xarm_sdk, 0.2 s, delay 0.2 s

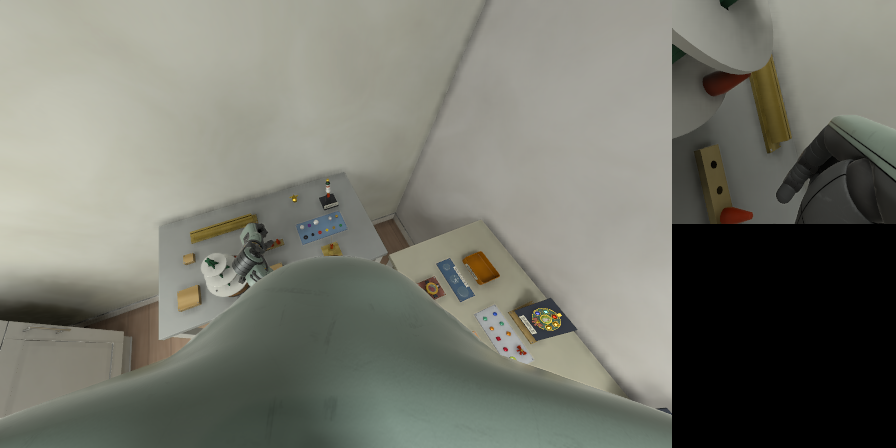R 499 283 886, 43 -34 -84, 69 72 6, 12, tips 20 34 148, 21 78 150, 8 52 89, -13 48 79. Base. Camera 96 0 1718, 49 0 -87, -1 -100 0
arm.set_servo_cartesian([499.3, 283.0, 885.8, 175.9, 32.7, 134.0])
arm.set_gripper_position(88)
arm.move_thumb(19.6, 34.3, 148.3)
arm.move_index(20.5, 78.4, 149.7)
arm.move_middle(8.3, 52.0, 89.5)
arm.move_ring(-13.3, 48.0, 79.3)
base.move(0.0, 0.0, 0.0)

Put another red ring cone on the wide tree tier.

arm.set_servo_cartesian([501.8, 281.5, 850.5, 175.9, 32.7, 134.0])
arm.set_gripper_position(101)
arm.move_thumb(19.7, 33.0, 148.5)
arm.move_index(20.3, 79.3, 149.7)
arm.move_middle(8.3, 52.1, 89.8)
arm.move_ring(-13.3, 48.0, 79.8)
